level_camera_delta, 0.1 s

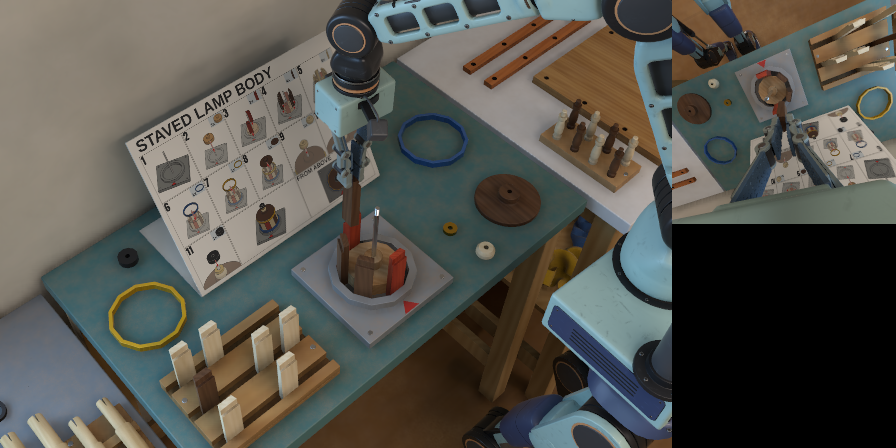R 33 961 860, -1 100 0, -81 -1 -58, 9. Base. Camera 2028, 1 78 62, 100 -1 0

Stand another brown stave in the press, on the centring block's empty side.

R541507536500476499491
